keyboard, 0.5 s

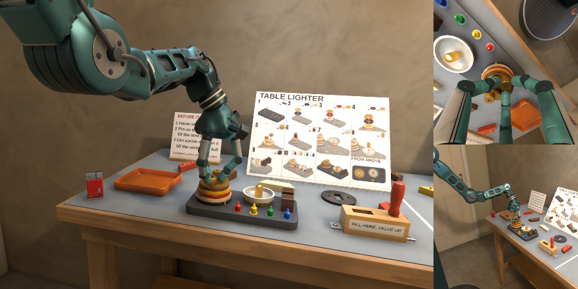R -1 211 575, -6 100 0, -100 -6 -3, 24, tips 0 -19 151, 18 10 152, -18 10 152. Base. Camera 300, 1 24 97, 100 -4 0

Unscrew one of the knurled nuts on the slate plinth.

> a1 r2 i1 e61 z3 thumb 0 -2 0 index 1 1 0 middle -1 0 0
